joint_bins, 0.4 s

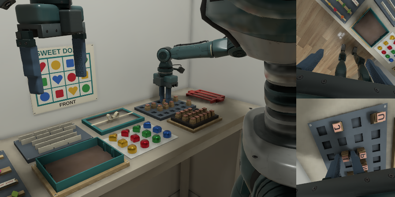R joints 6 53 -9 77 54 -81 -66, 384 -515 31, 0 0 -100, -87 49 0, 27. L joints 87 47 -83 120 -89 95 -107, 384 162 295, 0 0 -100, 0 -100 0, 110. Torso joints 509. Base. Camera 91 515 398, 32 -89 -32, -94 -34 -1

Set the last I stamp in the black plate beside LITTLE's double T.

128 128 128 127 128 129 128 0 128 128 128 128 128 128 128 255 128 128 128 128
